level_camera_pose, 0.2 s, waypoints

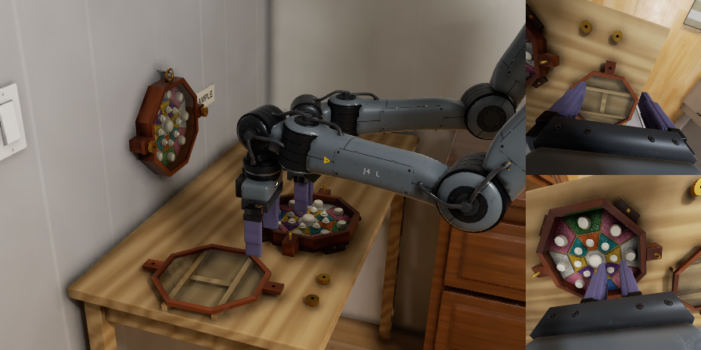R 91 638 1247, 0 100 0, -36 0 -93, 24. L 0 581 1005, 0 100 0, -30 0 -96, 94. Base. Camera 719, 0 42 91, 100 0 0
R523660562500600500464500407024 L500645501500600500470500404094 B500500500

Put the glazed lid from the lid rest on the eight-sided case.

R523659562500600500464500407024
